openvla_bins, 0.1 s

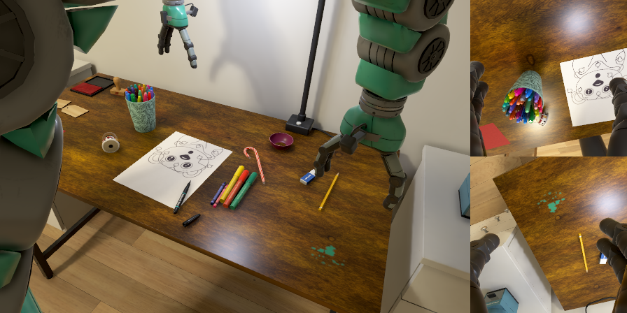R 206 46 562, -2 79 61, -73 -44 53, 106, tips 0 -62 146, 12 61 147, -12 61 147. L -173 -305 986, -3 79 61, 70 45 -56, 126, tips 0 75 145, 12 -74 147, -12 -74 147. Camera 598, 2 -79 -61

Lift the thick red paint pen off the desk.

116 126 139 128 124 125 183 128 129 128 128 126 128 128 126 128 128 128 128 128 128 128 255 128 128 128 128 128 128 128 128 128
